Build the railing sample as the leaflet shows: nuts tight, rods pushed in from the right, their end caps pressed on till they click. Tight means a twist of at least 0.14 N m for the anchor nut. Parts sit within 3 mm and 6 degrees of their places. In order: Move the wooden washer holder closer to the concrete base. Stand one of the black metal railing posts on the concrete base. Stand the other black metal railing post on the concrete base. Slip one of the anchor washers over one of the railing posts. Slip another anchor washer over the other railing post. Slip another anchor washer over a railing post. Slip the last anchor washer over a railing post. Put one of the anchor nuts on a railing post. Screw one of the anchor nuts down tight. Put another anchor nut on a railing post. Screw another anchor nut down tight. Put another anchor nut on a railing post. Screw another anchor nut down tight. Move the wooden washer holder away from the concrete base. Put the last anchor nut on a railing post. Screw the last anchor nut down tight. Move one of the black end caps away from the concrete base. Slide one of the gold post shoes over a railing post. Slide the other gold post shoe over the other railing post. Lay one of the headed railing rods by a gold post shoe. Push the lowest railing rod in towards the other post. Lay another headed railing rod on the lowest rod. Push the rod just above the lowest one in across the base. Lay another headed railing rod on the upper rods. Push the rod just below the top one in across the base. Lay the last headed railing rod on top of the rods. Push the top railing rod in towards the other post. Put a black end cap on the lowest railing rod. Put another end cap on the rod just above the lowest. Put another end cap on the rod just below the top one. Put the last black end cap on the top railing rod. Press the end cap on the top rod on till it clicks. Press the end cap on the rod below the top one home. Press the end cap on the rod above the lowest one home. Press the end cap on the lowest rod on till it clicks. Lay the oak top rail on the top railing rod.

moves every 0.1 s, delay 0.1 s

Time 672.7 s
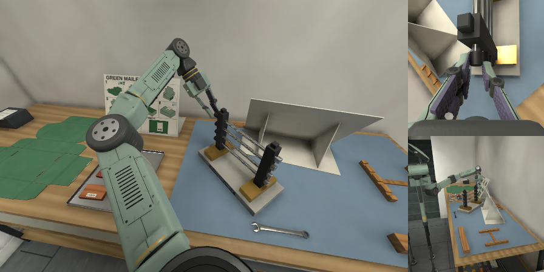C542 R512582382554580473423533445018e451561317

R501502499
R502501499
hold
R502500499
R501500498
R501500497
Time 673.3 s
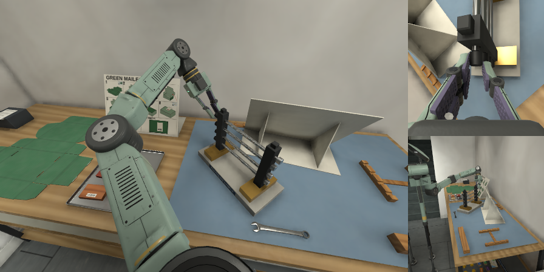C542 R513582381554580473423533445018e451561317

R501500497
R501502499
R501504500
R500503501
R499501501
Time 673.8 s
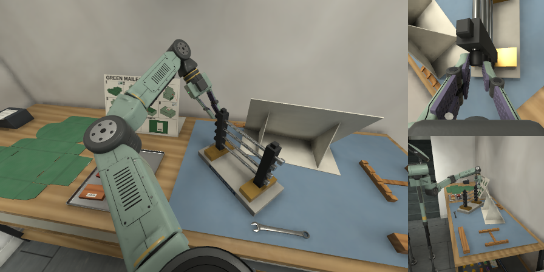C542 R513582380554580473423533445018e450562316

R499500501
R499500501
hold
hold
hold
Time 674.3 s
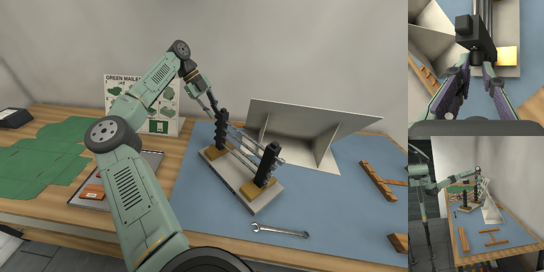C542 R513583381554580473423533445018e450562316

R497498504
R495497508
R495500510
R496504510
R497504507
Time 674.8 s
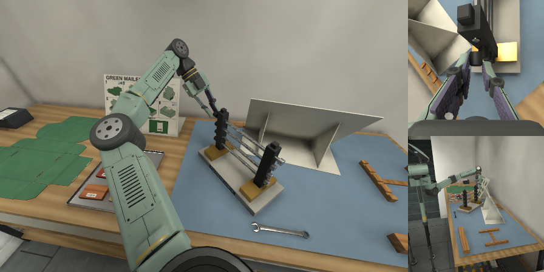C542 R511583384554580473423533445018e452561318

hold
R500501501501500500500
hold
hold
hold
R501496496501499501500
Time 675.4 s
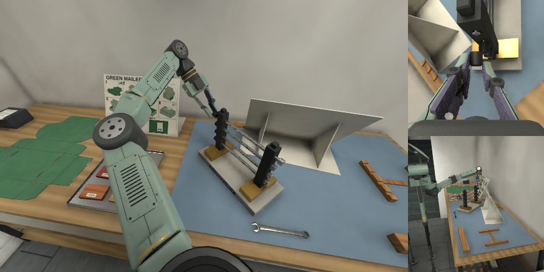C542 R511584386554580474423534445018e454562319

R502493492
R503493491501499501500
R504496492
hold
R501500498500500500500
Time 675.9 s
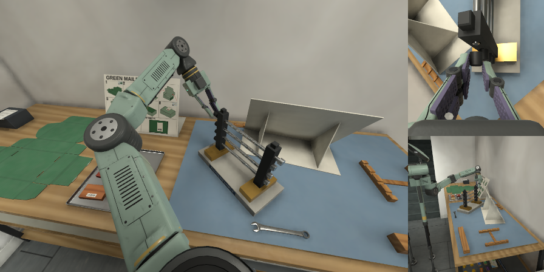C542 R512581382553581476424533445018e450560316

hold
hold
hold
R501500499
R502499498
R502499498
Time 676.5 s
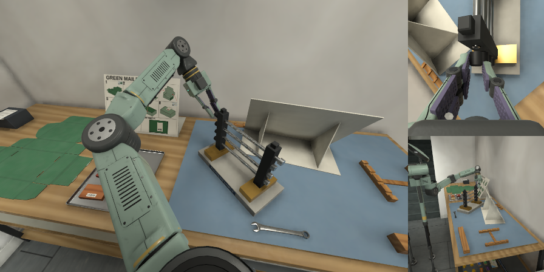C542 R512581381553581476424533445018e450560316

R501499498
hold
R500500499
R500501499
R501501500
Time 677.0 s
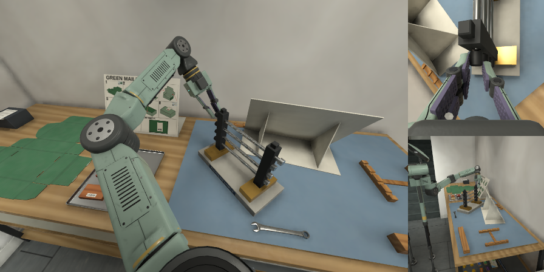C542 R513581380553581476424533445018e449560315

hold
R502500500
R501499499
R501499498
R501500497
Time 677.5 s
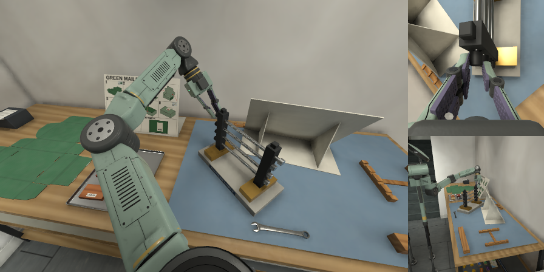C542 R513581380553581476424533445018e449560315

hold
R501502499
R500503500
R499503502
R497501504
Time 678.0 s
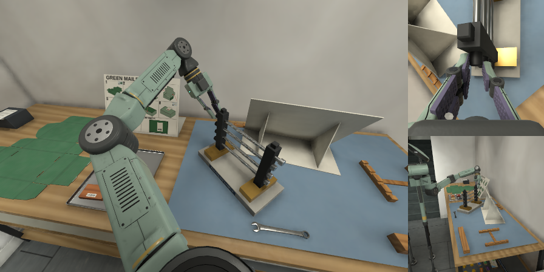C542 R514582380553581476424533445018e449560315

R497500504
R497500504
hold
hold
hold
R497499504
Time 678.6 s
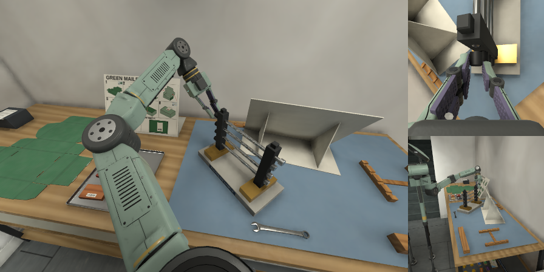C542 R512582381553581476424533445018e450561316

R494500508
R494503510
R495505510
R497504507
R499502503
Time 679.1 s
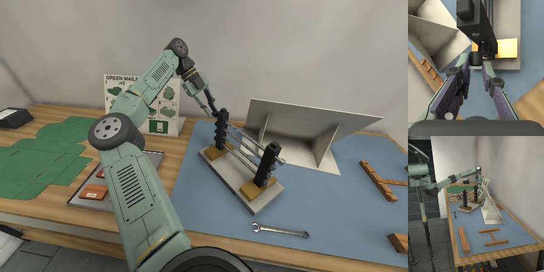C542 R510583385553581476424533445018e453561318

hold
hold
R500492498
R499482494
R498468489
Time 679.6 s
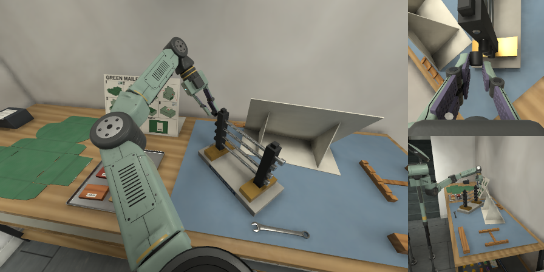C542 R510581385553581476424533445018e453560318

R497458485
R497453482
R497454481
R497462482
R498472483
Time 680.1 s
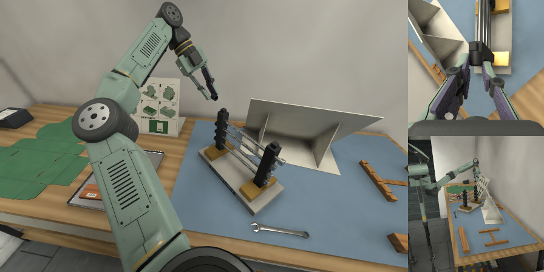C542 R508558377553582477424533445018e452549314

R498482487
R499489491
R500496496
hold
hold
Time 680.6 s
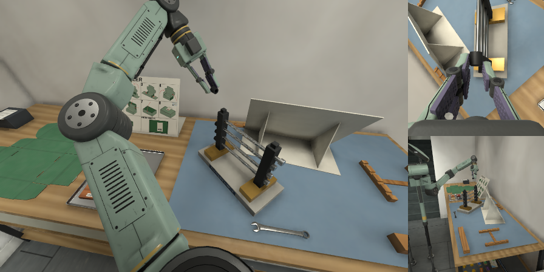C542 R507551371553581476424533445018e451545311

R500500500 B499499500
B496495500
B492489500
B489483500
B485478500
B482473500
